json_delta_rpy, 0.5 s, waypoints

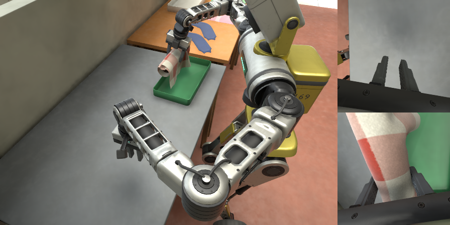R 363 -348 948, 20 -6 -98, -93 32 -21, 60. L 444 241 941, 0 0 -100, 95 -30 0, 23. Base. Camera 290 644 1582, 7 -69 -72, -100 -10 -1

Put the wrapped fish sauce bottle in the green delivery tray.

{"right": {"position": {"x": -0.7, "y": 0.5, "z": -15.0}, "rotation": {"roll": 0.1, "pitch": -0.1, "yaw": 0.0}, "grip": 0.45}, "left": {"position": {"x": -0.2, "y": 0.2, "z": 0.1}}, "base": {"forward": -0.1, "left": 0.0, "turn_left": 0.0}}
